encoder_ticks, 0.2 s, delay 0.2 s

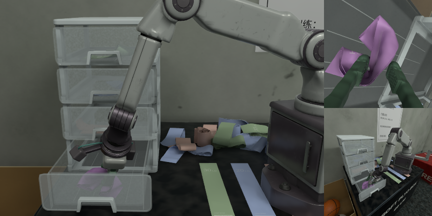R joints 4 67 92 -75 34 69, 470 -152 648, 12 -55 -82, -11 -83 54, 30. Camera 521 572 1027, -24 -93 -29, -97 25 0
2095,2810,3097,1190,2437,2834,30

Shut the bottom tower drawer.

2084,2779,3119,1212,2443,2819,30
